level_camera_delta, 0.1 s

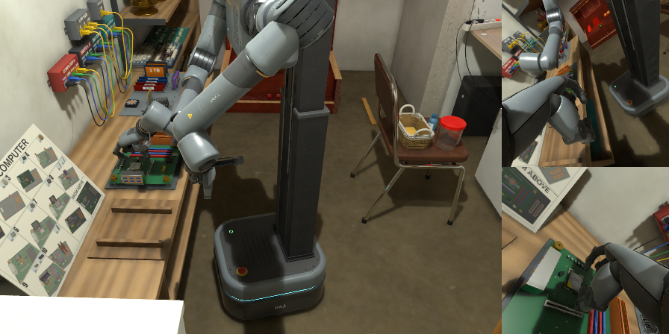R -391 816 1143, -1 98 19, -98 -5 21, 21, tips 17 20 108, 26 72 109, 6 44 71, -13 41 62. L -121 715 862, 0 100 0, 22 0 -98, 16, tips 17 -24 108, 26 -69 109, 6 -44 75, -13 -40 66. Base. Camera 872, 0 60 80, 100 0 0

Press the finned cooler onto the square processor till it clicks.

R500494500500500500499t500501500i500499500m500500503r500499503 L500500500500500500501t500500500i500500500m500500500r500500500 B500500500
